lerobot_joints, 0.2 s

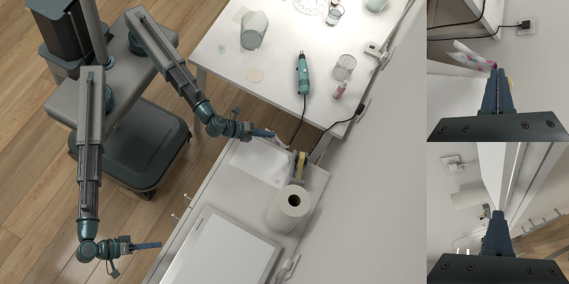R joints 56 109 109 71 -96 -165, 567 -541 876, 72 61 -33, -43 2 -90, 0. L joints -27 69 71 -66 -62 -12, 719 42 870, 79 50 -36, 30 19 93, 2. Torso joints 467. Camera 811 -786 2423, -16 40 -90, 87 49 6
{"right_j1.pos": 56.2, "right_j2.pos": 109.4, "right_j3.pos": 109.4, "right_j4.pos": 70.6, "right_j5.pos": -95.9, "right_j6.pos": -165.1, "right_grip.pos": 0, "left_j1.pos": -27.1, "left_j2.pos": 69.4, "left_j3.pos": 71.2, "left_j4.pos": -66.0, "left_j5.pos": -61.8, "left_j6.pos": -12.0, "left_grip.pos": 2, "t1.pos": 466.6}

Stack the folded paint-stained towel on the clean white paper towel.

{"right_j1.pos": 56.2, "right_j2.pos": 109.4, "right_j3.pos": 109.4, "right_j4.pos": 70.6, "right_j5.pos": -95.9, "right_j6.pos": -165.1, "right_grip.pos": 0, "left_j1.pos": -29.1, "left_j2.pos": 76.5, "left_j3.pos": 78.3, "left_j4.pos": -62.6, "left_j5.pos": -65.3, "left_j6.pos": -12.3, "left_grip.pos": 0, "t1.pos": 466.6}
